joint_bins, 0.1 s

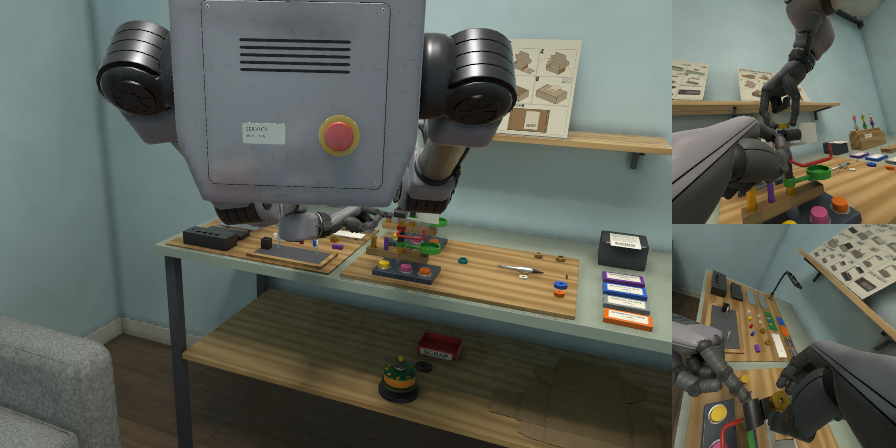R joints 46 -5 65 11 -78 -25, 699 -183 988, -1 -1 -100, 89 46 -1, 30, tips 15 24 124, 22 69 125, 5 69 126, -11 40 63, -27 37 57. L joints 39 -14 40 82 -49 -69, 640 -120 911, 12 -80 -58, -67 37 -64, 0, tips 32 -78 95, 26 -106 124, 5 -40 64, -11 -37 59, -27 -36 54. Torso joints 591. Base. Camera -754 -83 1377, 95 5 -30, 6 -100 2

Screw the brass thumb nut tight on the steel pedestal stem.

142 133 105 148 120 91 80 128 128 128 128 128 128 128 128 128 128 128 128 128 128 129 128 128 128 128 128 128 0 128 128 128 128 128 128 128 128 128 128 128 128 128 128 128 128 128 128 128
